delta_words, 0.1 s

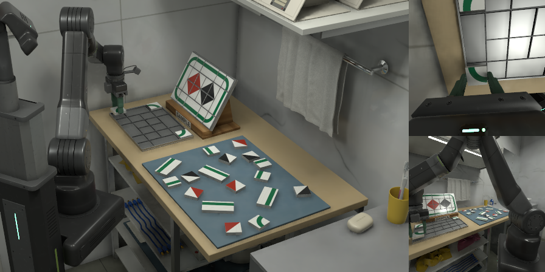R -323 1172 2259, 1 100 0, 49 0 -87, 47. Base. Camera 1215, 1 50 87, 100 -2 0

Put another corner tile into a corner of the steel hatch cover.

R down 4 near 1 tipaway 0 close 10
